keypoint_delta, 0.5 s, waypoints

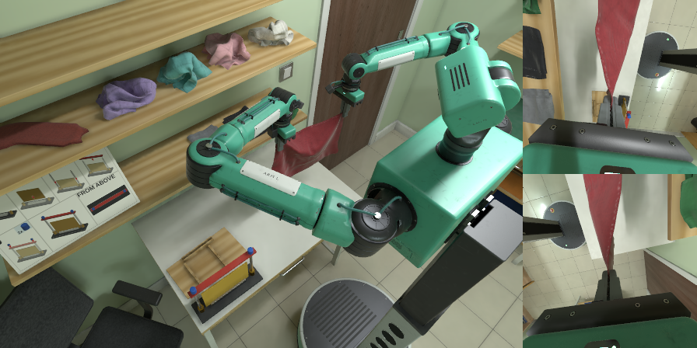R 318 886 1032, 1 100 -2, -59 2 81, 2. L 57 885 850, -1 100 0, 57 1 -82, 2. Base. Camera 1405, -1 77 63, 100 1 0

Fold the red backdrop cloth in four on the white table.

R499527500498500503504499496 L500527500497499503502499495 B500500500
